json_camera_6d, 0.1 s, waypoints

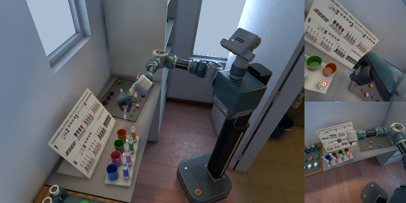R -156 49 1125, -3 74 67, -98 -16 14, 5, tips 15 32 124, 16 57 126, 7 45 63, -10 43 56, -22 42 51. Base. Camera 1002, 2 -75 -66
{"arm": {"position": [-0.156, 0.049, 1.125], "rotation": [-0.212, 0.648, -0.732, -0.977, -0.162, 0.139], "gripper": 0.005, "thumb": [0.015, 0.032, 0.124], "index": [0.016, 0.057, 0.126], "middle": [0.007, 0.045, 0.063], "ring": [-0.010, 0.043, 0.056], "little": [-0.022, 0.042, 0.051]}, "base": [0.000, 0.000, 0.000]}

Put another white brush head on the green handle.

{"arm": {"position": [-0.124, 0.094, 1.022], "rotation": [-0.160, 0.657, -0.737, -0.987, -0.126, 0.102], "gripper": 0.000, "thumb": [0.016, 0.045, 0.120], "index": [0.018, 0.044, 0.121], "middle": [0.007, 0.045, 0.063], "ring": [-0.010, 0.043, 0.056], "little": [-0.021, 0.042, 0.051]}, "base": [0.001, -0.001, 0.000]}
